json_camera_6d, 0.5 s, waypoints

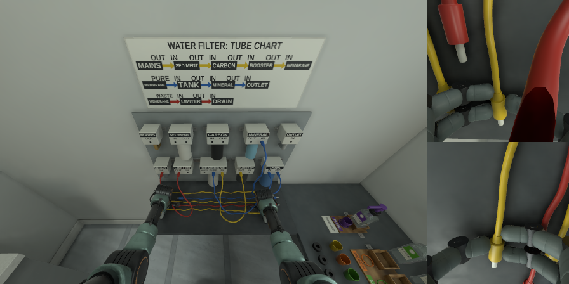R 284 418 829, 21 69 70, -11 -69 71, 10, tips 0 -15 130, 12 11 130, -12 11 130. L -287 405 845, -21 69 69, -11 69 -72, 9, tips 0 15 129, 12 -12 129, -12 -12 131. Base. Head 0 41. Camera 861, 0 -75 -66
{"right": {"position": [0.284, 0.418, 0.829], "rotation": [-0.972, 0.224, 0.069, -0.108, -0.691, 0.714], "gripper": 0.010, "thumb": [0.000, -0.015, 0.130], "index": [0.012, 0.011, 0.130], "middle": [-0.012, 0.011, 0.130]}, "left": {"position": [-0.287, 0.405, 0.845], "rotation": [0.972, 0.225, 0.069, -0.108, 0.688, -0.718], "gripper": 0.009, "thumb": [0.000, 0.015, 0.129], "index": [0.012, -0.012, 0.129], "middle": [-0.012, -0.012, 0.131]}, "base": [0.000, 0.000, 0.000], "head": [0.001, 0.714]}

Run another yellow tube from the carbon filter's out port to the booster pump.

{"right": {"position": [0.285, 0.420, 0.830], "rotation": [-0.972, 0.226, 0.069, -0.109, -0.688, 0.718], "gripper": 0.000, "thumb": [0.000, 0.004, 0.118], "index": [0.012, -0.003, 0.122], "middle": [-0.012, -0.005, 0.121]}, "left": {"position": [-0.287, 0.408, 0.845], "rotation": [0.971, 0.228, 0.070, -0.109, 0.685, -0.720], "gripper": 0.000, "thumb": [0.000, -0.008, 0.113], "index": [0.012, 0.005, 0.119], "middle": [-0.012, 0.009, 0.118]}, "base": [0.000, 0.000, 0.000], "head": [0.001, 0.716]}
